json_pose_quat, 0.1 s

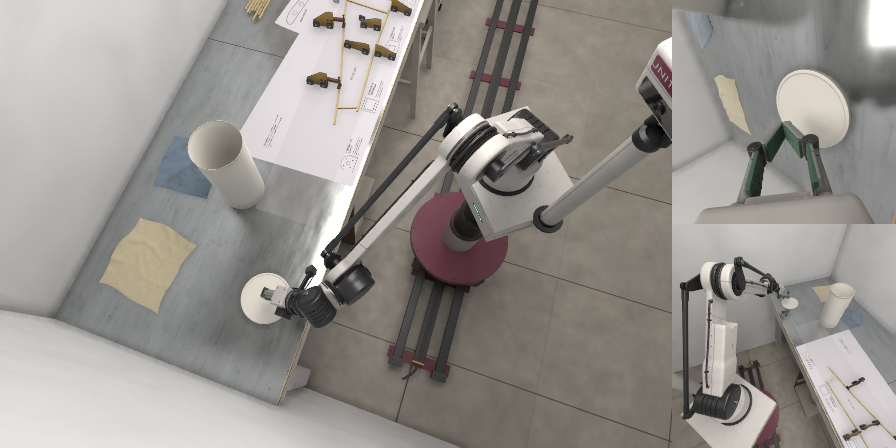R 861 159 942, 54 -43 -72, -56 46 -69, 0. Base. Camera 681 432 2121, -6 -33 -94, -95 31 -5
{"arm": {"position": [0.861, 0.159, 0.942], "rotation": [0.162, -0.397, 0.838, -0.336], "gripper": 0.000}, "base": [0.000, 0.000, 0.000]}

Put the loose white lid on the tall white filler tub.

{"arm": {"position": [0.888, 0.148, 0.912], "rotation": [0.171, -0.406, 0.829, -0.344]}}
